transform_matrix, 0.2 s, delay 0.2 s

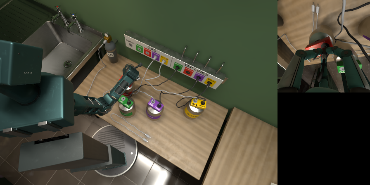R 362 -298 254, 9 11 -99, -99 6 -8, 12, tips 0 -12 150, 14 8 150, -12 7 150. Base. Camera -214 -284 1293, 40 -6 -91, -19 -98 -2
matrix: -0.053 -0.995 0.089 0.362 -0.992 0.063 0.113 -0.298 -0.118 -0.083 -0.990 0.254; gripper: 0.012; thumb: 0.000 -0.012 0.150; index: 0.014 0.008 0.150; middle: -0.012 0.007 0.150
base: 0.000 0.000 0.000

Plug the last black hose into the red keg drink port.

matrix: -0.054 -0.995 0.089 0.363 -0.992 0.064 0.113 -0.298 -0.118 -0.082 -0.990 0.244; gripper: 0.028; thumb: 0.000 0.017 0.130; index: -0.021 -0.012 0.119; middle: 0.025 -0.014 0.116
